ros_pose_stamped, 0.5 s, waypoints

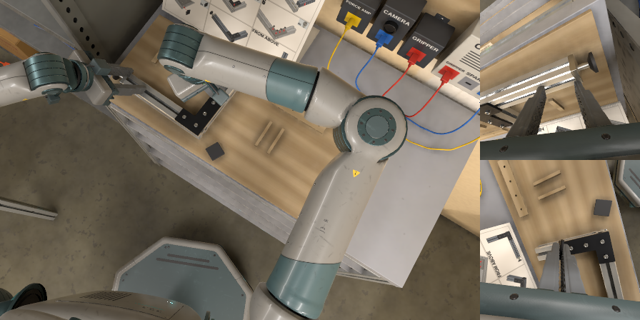R 600 -88 1008, 14 -18 -97, -59 77 -23, 4. L 640 148 914, 40 -39 -83, 70 71 0, 50. Base. Camera 240 -181 1867, 24 2 -97, 15 -99 1
right_pose: {position: {x: 0.5999, y: -0.0882, z: 1.0082}, orientation: {x: -0.319, y: 0.940, z: -0.111, w: 0.038}}
right_gripper: {position: 0.0042}
left_pose: {position: {x: 0.6395, y: 0.1481, z: 0.9137}, orientation: {x: 0.364, y: 0.884, z: -0.112, w: 0.270}}
left_gripper: {position: 0.0505}
base: {forward: 0.0000, left: 0.0000, turn_left: 0.000}

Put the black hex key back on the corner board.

right_pose: {position: {x: 0.5896, y: -0.1085, z: 1.0092}, orientation: {x: -0.785, y: 0.591, z: -0.116, w: 0.145}}
right_gripper: {position: 0.0000}
left_pose: {position: {x: 0.6194, y: 0.1018, z: 0.9532}, orientation: {x: 0.455, y: 0.833, z: -0.151, w: 0.275}}
base: {forward: 0.0001, left: 0.0000, turn_left: 0.000}
